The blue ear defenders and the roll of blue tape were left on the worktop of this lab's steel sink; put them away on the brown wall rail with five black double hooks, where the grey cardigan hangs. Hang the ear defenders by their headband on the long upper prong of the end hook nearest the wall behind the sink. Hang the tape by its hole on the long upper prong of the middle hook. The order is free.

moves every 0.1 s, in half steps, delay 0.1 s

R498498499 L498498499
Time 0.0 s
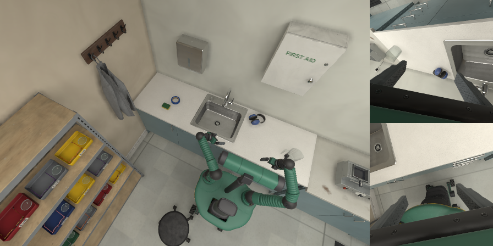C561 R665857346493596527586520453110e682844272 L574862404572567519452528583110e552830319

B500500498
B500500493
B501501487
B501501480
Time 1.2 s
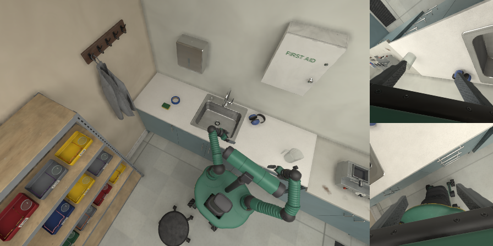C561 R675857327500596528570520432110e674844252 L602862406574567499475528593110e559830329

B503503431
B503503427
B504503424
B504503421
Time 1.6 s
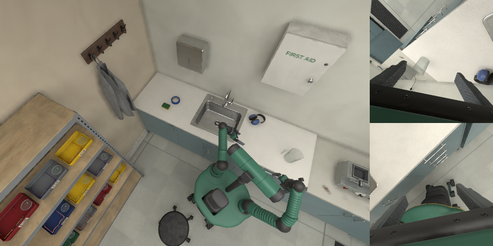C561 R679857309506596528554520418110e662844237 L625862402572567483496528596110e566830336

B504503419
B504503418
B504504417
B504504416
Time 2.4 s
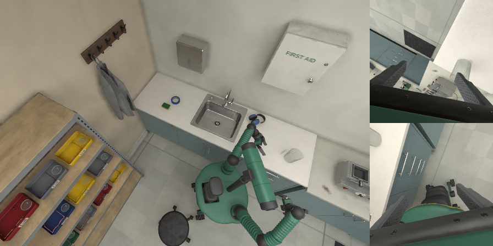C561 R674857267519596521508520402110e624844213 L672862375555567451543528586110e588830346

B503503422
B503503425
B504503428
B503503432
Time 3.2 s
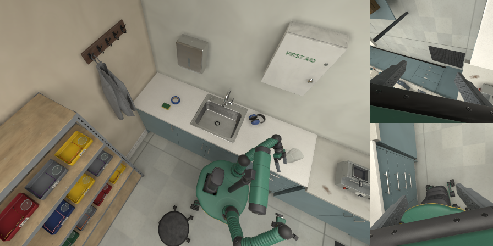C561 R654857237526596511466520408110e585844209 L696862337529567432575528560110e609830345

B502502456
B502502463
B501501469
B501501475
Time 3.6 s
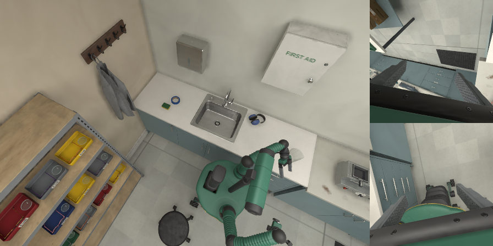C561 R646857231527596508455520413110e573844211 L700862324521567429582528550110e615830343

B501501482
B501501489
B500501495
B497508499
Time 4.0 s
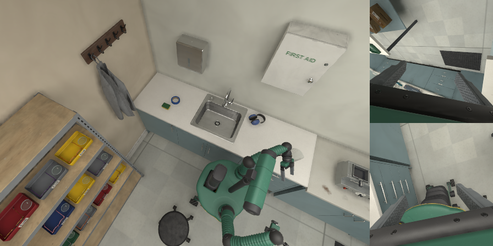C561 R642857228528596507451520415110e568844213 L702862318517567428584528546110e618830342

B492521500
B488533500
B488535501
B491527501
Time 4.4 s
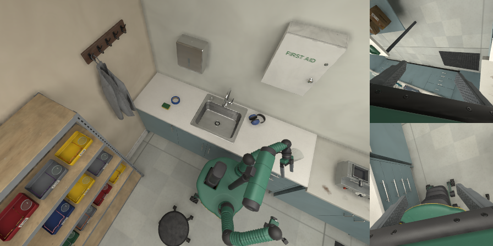C561 R643857238528596507451521415110e569844222 L703861328517568428584527546110e620830350

hold
hold
hold
hold
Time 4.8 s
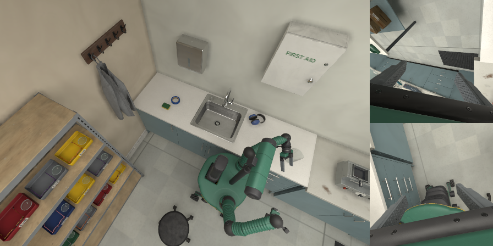C561 R646857245527596506451519415110e570844229 L705862336517567428584528546110e620830357

hold
hold
hold
hold
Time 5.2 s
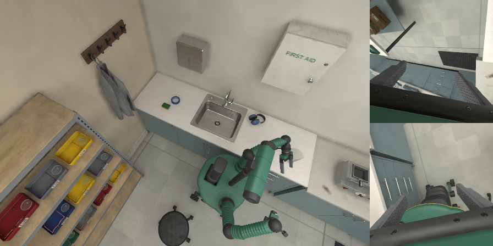C561 R645857244528596507451520415110e570844228 L704862334517567428584528546110e620830357

hold
hold
L497498503
L506504524505506497500
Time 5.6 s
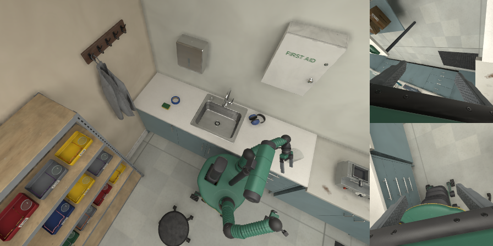C561 R645857244528596507451520415110e570844228 L704862334517567428584528546110e621830357

L515510547511512493500
L524516573513518490500
L528522593518522489500
L531526605522526487500
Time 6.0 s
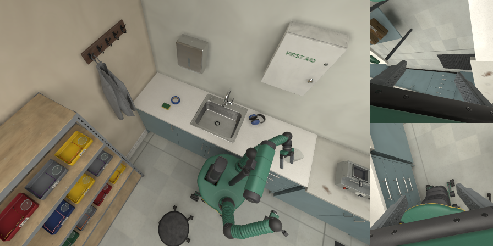C561 R645857244528596507451520415110e570844228 L709865348513573433591518538110e631829360

L531528611524528484500
L531528614524528484500
L527528616525526487500
L522528616525526487500
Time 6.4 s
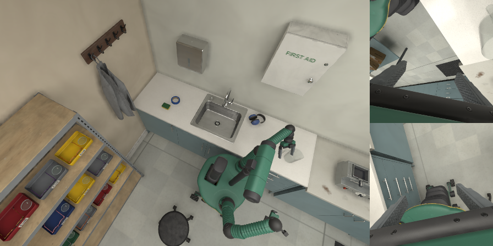C561 R645857244528596507451520415110e570844228 L715870368510581442597504523110e643830364

L516528616525526487500
L510530617525528487500
L506530619526526488500
L503530619525526490500
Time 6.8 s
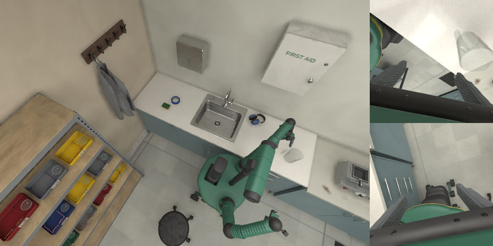C561 R645857244528596507451520415110e570844228 L718877392507589455600493503110e656833370

L499528621526526491500
L495530620526526491500
L491530618526526491500
L488528619526526491500
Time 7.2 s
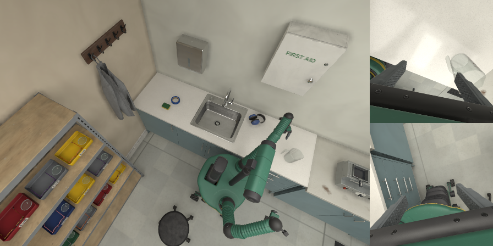C561 R645857244528596507451520415110e570844228 L718884420506596471597488480110e666840381

L482528619528526492500
L479528619529526491500
L476528617528526492500
L472526616529526493500
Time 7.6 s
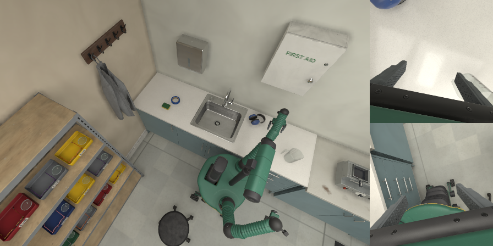C561 R645857244528596507451520415110e570844228 L715890441508599486592487462110e668843388

L469526616531528495500
L466524613531528495500
L466526610531528495495
L467530606531528495500
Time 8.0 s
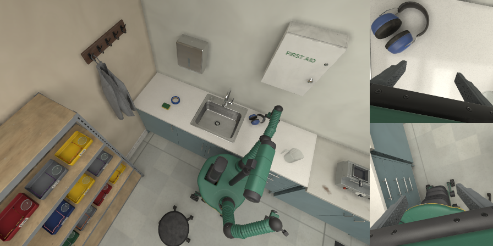C561 R645857244527596507451520415110e570844228 L708897468510599506580495440105e666847396

L474538598529526493463
L488554579526524494500
L502562557524522494460
L510556532518518494474
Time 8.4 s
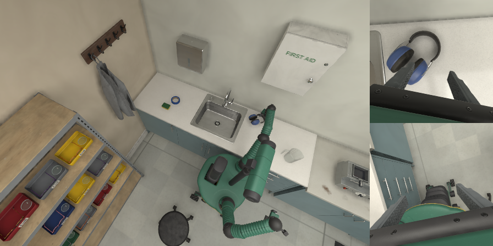C561 R645857244528596507451520415110e570844228 L705907483516597519569503428069e665848399

L510540516512512495500
L505520507508506497500
hold
hold
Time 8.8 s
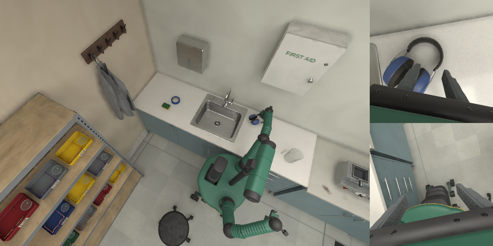C561 R645857244528596507451520415110e570844228 L707915487520595525563507423050e664847398

hold
hold
L498496499
L498494499
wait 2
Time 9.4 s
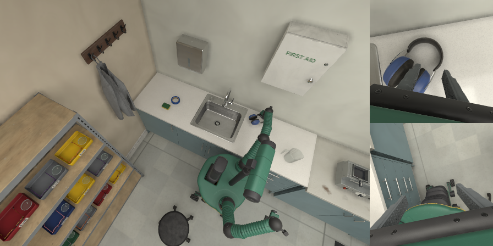C561 R645857244528596507451520415110e570844228 L707914487520595525563507423050e664847398

hold
L513514498
L527532497
L537546497501502498500
L537550500
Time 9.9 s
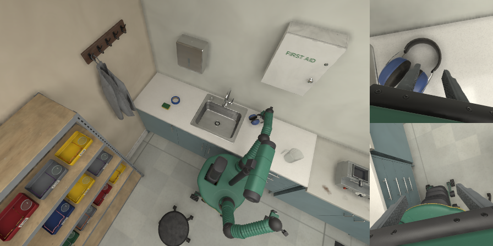C561 R645857244528596507451520415110e570844228 L711919487520595525563507423050e667849398

L529548503
L519544506
L512542510
L509542511
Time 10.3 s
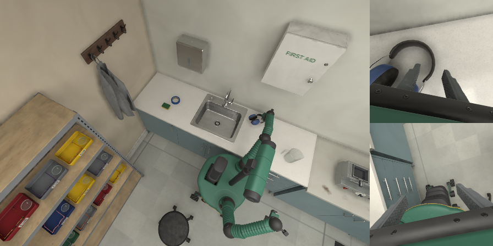C561 R645857244528596507451520415110e570844228 L717930488520595525563507423050e670853401

L507538511
L506534508
L502518504
hold
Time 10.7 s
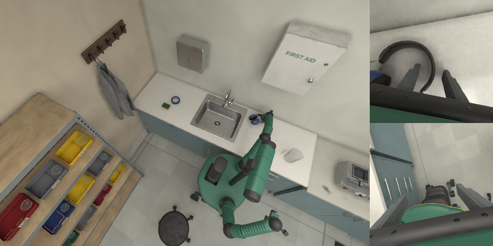C561 R645857244528596507451520415110e570844228 L719937490520595525563507422050e672856404

hold
L498494499500500500460
L498496499500500500460
L497498500500500500460
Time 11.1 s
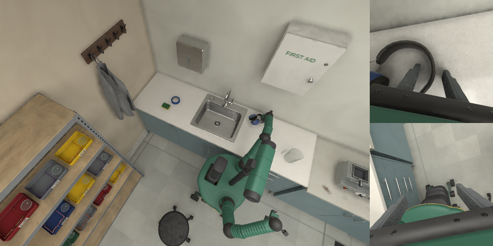C561 R645857244528596507451520415110e570844228 L719938490520595525563507423049e672856404

L497496500500500500465
hold
L498496499
hold
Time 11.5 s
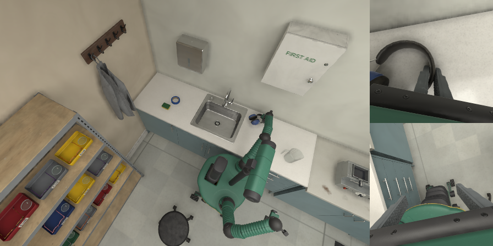C561 R645857244528596507451520415110e570844228 L719938490520595525563507423012e672856404

hold
L494474500503498500500
L492448501507496498500
L486420501511492499500
L484404500514488499500
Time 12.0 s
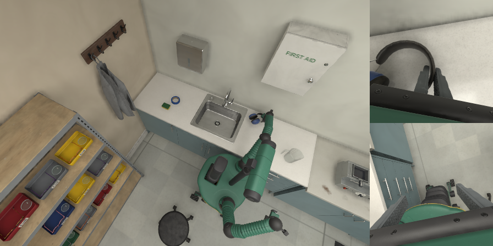C561 R645857245527596506451520415110e570844228 L718932491521594528565508424012e671854402

L483394501517484499500
L483392501517484499500
L482394503517484499500
L478394505517484499500
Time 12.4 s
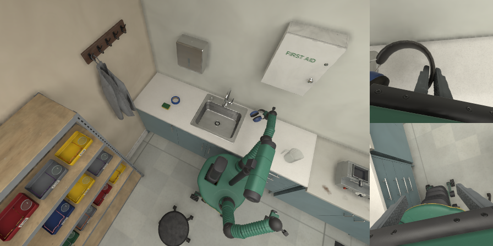C561 R645857244527596506451520415110e570844228 L715911491519589541573515433012e668846393

L471396507518484497500
L465396510520482496500
L456398512522478495500
L447400515522476495500
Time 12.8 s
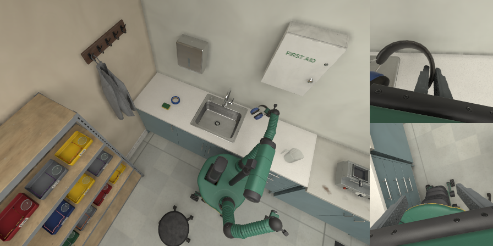C561 R645857244527596506451520415110e570844228 L709890493516582555581521446012e665841386

L438406518525474495500
L429410521526474494500
L424420521526474494500
L418426522525472492500
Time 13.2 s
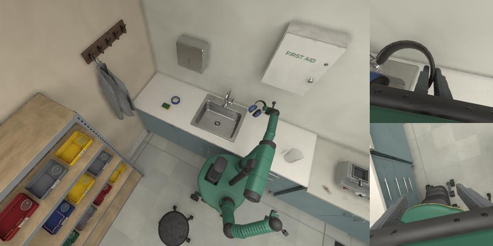C561 R645857244527596506451520415110e570844228 L696872497508570571591524466012e660836379

L416432521525472492500
L415434519526472494500
L415436516526472494500
L415438514526472494500
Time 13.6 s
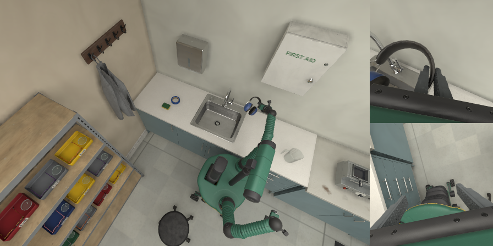C561 R645857244527596506451520415110e570844228 L679858502496556583597523489012e655833374

L416440509525472495500
L414440508525472495500
L414442505525472495500
L414444502527472497500e489496488
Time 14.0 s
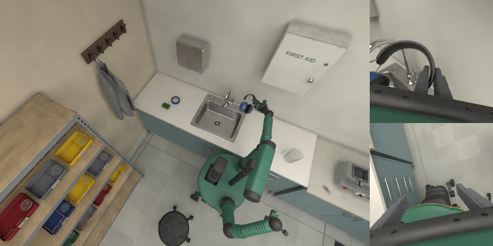C561 R645857244528596506451520415110e570844228 L661846504482540590598517512012e651832370

L415446498527472497500e491496489
L415448495527472497500e501498490
L414450492527472497500e513502490
L416454491527472497500e526506494
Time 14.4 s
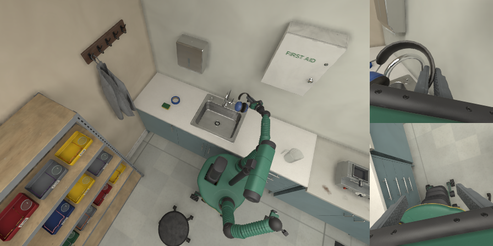C561 R645857244528596507451520415110e570844228 L644836504465524591594509534012e649831367

L417456487527472497500e538510496
L419458484525472498500
L422462480527472499500
L422464478527472499500
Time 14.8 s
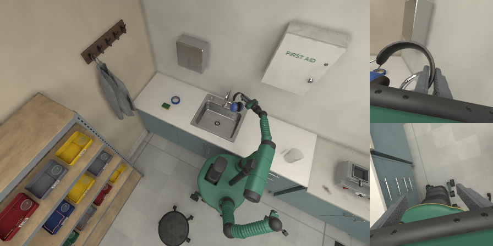C561 R645857244528596507451520415110e570844228 L627828502448508585585498552012e656833366

L424470475527472499500
L426472473525472498500
L428476470527472499500
L428480467526472501500
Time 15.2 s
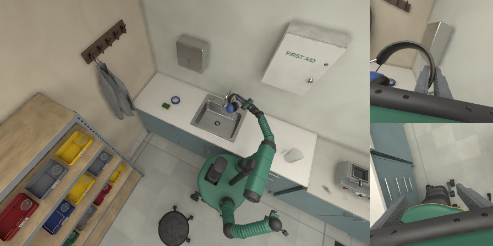C561 R645857244528596507451520415110e570844228 L610821496431492572572483567012e671839371

L429482466526470501500e539532541
L432482466524472500500
L438484468524474500500
L444486470521478500500
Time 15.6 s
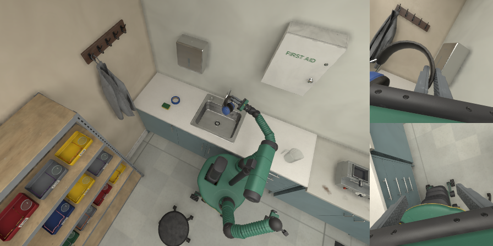C561 R645857244528596507451520415110e570844228 L596818489418480554558469576012e677846380

L459488478516482500500
L472490484510488501500
L485494490
hold
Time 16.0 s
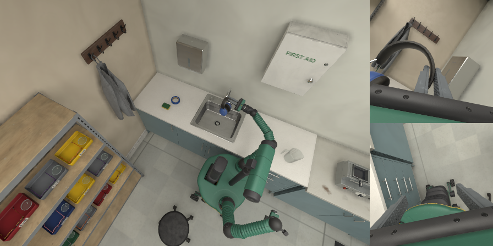C561 R645857244528596507451520415110e570844228 L590817486414476545551463578012e678849385

hold
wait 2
R498496499 L497494497
R498492499 L497490497
R497486497e500488500 L497482497e497486500
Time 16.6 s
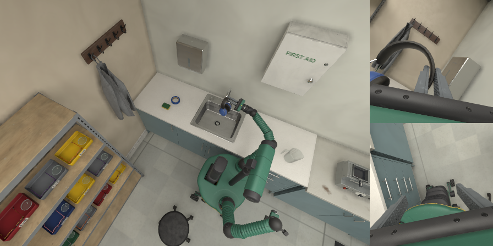C561 R645856244528596507451520415110e570844228 L590817486414476545551463578012e678849385

R497480497e498478499 L498476499e499478502
R498472499e498470499 L497470497e502470501
R498466499e500466500 L497466497e502466501
R498458499e500460500 L498458499e500460500
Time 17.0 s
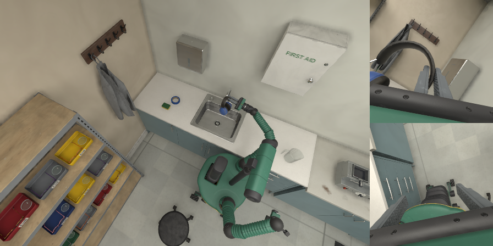C561 R645851244528596507451520415110e570838228 L590811486414476545551463578012e678843385

R497452497e502456501 L498452499e497456500
R497448497e503454503 L497444497e494454500
R497448497e505454504 L497444497e494454500
R498452499e503456503 L497448497e497456500
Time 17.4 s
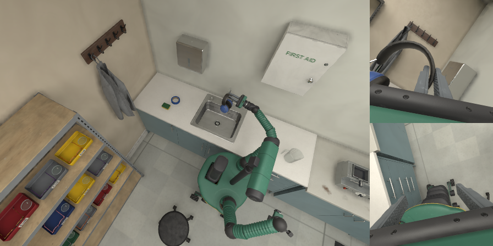C561 R645842244528596507451520415110e571831229 L590802486414476545551463578012e678836385

R500456497e500458500 L497454497e499458502
R500458497e500458500 L497456497e500458500
R497456497e500458500 L498456499e500458500
R497456497e500458500 L500454497e500458500
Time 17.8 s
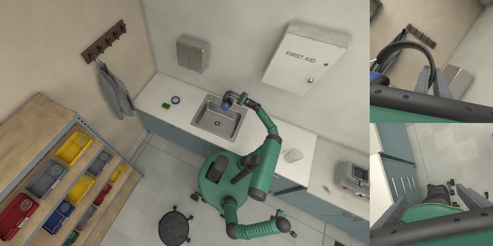C561 R645833244527596507451520415110e571822229 L590793486414476545551463578012e677827385

R498458499e500458497 L497454497e500458500
R498456499e501458498 L497454497e500456500
R498456499e500458500 L497454497e502458501
R497454497e500456500 L497454497e500458500
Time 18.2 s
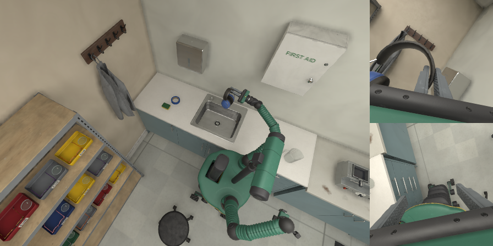C561 R645823244528596507451520415110e571811229 L590783486414476545551463578012e677816385

R497456497e500456500 L497454497e500456500
R497454497e500456500 L497452497e497456500
R498456499e500458500 L500452497e499458502
R500456497e500458500 L498454496e499458502
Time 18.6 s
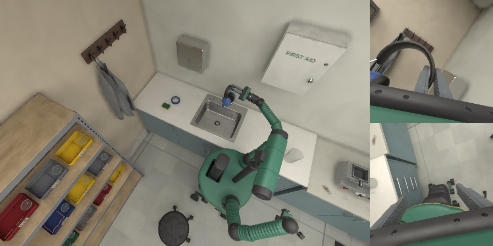C561 R645814244528596507451520415110e571802229 L590774486414476545551463578012e677807385

R500458497e500458500 L497456497e500458500
R497458497e500458500 L497456497e499458502
R497458497e500458500 L497454497e499458502
R497456497e500458500 L497454497e500458500
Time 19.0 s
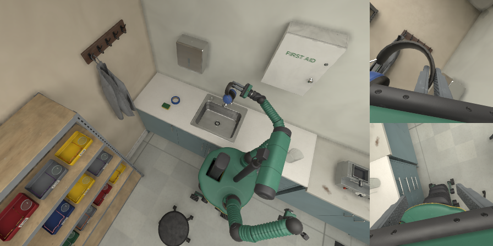C561 R645806244527596507451520415110e571796229 L590766486414476545551463578012e677800385

R497456497e498458499 L497456497e502458501
R497454497e500456500 L498454499e499456502
R498456499e500456500 L498452499e499456502
R498458499e498458499 L497454497e500458500
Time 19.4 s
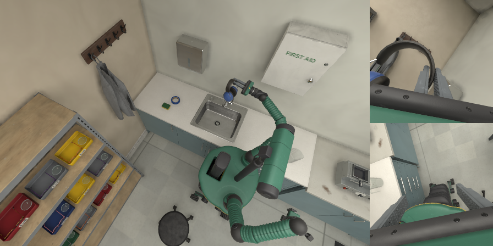C561 R645796244528596507451520415110e571784229 L590756486414476545551463578012e677789385

R497456497e500458500 L497454497e500458500
R498456496e500458500 L498456496e500458500
R498456496e500458500 L498454496e500458500
R498456499e500458500 L497452497e499458502
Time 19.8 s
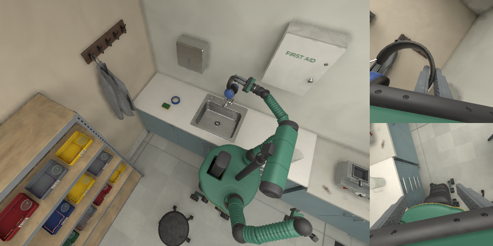C561 R645788244528596507451520415110e571778229 L590749486414476545551463578012e677782385

R497458497e498458499 L497454497e499458502
R497456497e500458500 L497454497e499458502
R497456497e500458500 L497456497e500458500
R498458499e500458500 L497456497e500458500
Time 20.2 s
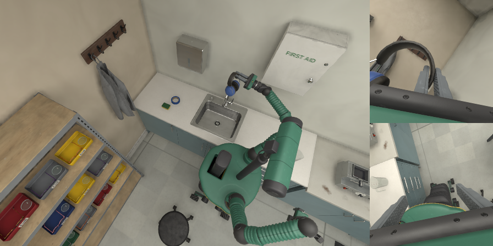C561 R645779244528596507451520415110e571769229 L590739486414476545551463578012e677774385

R498458499e498458499 L497456497e502458501
R497456497e500456500 L497454497e500456500
R497454497e500456500 L497454497e500456500
R497454497e500456500 L497452497e500456500
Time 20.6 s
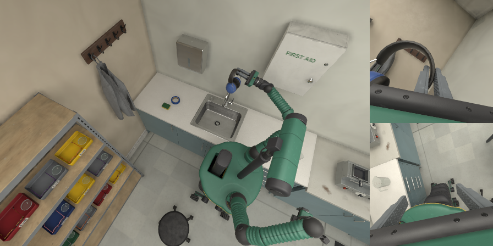C561 R645771244527596507451520415110e571760229 L590731486414476545551463578012e677765385

R497454497e500456500 L498452496e500456500
R498460496e498458499 L498456496e502458501
R498466496e495462496 L497464497e504462501
R497472497e495468496 L497470497e503468503
